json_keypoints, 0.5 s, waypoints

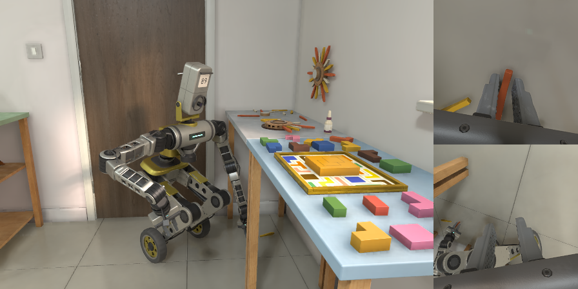R 382 -410 495, -8 39 -92, -30 -89 -35, 28. L 195 383 30, 11 18 -98, -96 -24 -15, 18. Base. Camera 1255 -1100 1145, -65 71 -26, 74 67 0
{"right": {"points": [391.1, -457.4, 604.5, 388.8, -389.2, 503.0, 374.5, -431.6, 486.1]}, "left": {"points": [182.8, 361.9, 147.4, 177.1, 378.4, 27.1, 213.8, 387.7, 32.8]}, "base": [0.0, 0.0, 0.000]}

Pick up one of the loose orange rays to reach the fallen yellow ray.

{"left": {"points": [183.9, 364.6, 133.4, 177.1, 379.9, 13.0, 213.9, 389.2, 18.2]}, "base": [0.1, 0.1, 0.000]}
